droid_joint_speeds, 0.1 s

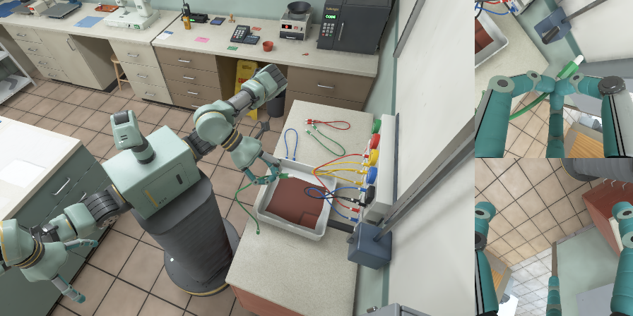R joints 164 69 -107 123 -109 161 117, 218 -346 440, 0 0 -100, 57 82 0, 142, tips 0 -82 147, 71 41 147, -71 41 147. L joints 147 39 -94 121 145 -136 -33, 426 226 529, 70 32 -64, 59 25 77, 1, tips 0 9 131, 8 -1 134, -8 0 135. Torso joints 434. Base. Camera 679 -77 1132, -50 35 -79, 66 75 -8

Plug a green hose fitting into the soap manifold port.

[0.00, 0.00, 0.00, 0.00, 0.00, 0.00, 0.00, 0.00, 0.000, 0.000, 0.000, 0.000, 0.000, 0.000, 0.000, 0.000, 0.000, 0.00, 0.00, 0.00, 0.00, 0.00, 0.00, 0.00, 1.00, 0.000, 0.000, 0.000, 0.000, 0.000, 0.000, 0.000, 0.000, 0.000, 0.000, 0.000, 0.000, 0.00]
